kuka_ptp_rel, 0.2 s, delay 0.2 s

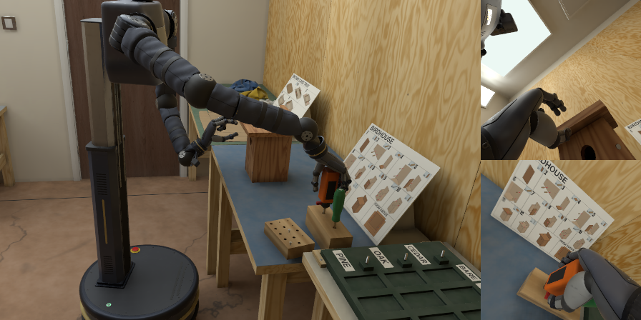R joints 65 39 -79 45 89 -37 -13, 708 -359 159, -2 2 -100, 97 24 -1, 58, tips 15 11 125, 21 83 126, 4 84 125, -12 84 122, -27 83 111. L joints 0 3 -62 67 -134 -97 118, 393 13 204, 97 23 12, 11 3 -99, 32, tips 15 -23 124, 24 -70 125, 6 -70 125, -10 -40 66, -22 -39 59. Torso joints 858. Base. Camera 468 -1525 723, -3 92 -39, 100 5 6

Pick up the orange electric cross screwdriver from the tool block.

R: PTP_REL {A1 0.00, A2 -0.06, A3 0.02, A4 -0.10, A5 0.04, A6 -0.01, A7 -0.07}
R: GRIP(48.7)
R: SET_thumb({thumb_x -0.2, thumb_y 4.9, thumb_z 0.0})
R: SET_index({index_x 0.1, index_y -5.3, index_z 0.0})
R: SET_middle({middle_x 0.0, middle_y -5.1, middle_z 0.0})
R: SET_ring({ring_x -1.0, ring_y -4.8, ring_z 0.0})
R: SET_little({little_x 0.1, little_y 0.0, little_z -0.3})
L: GRIP(32.0)
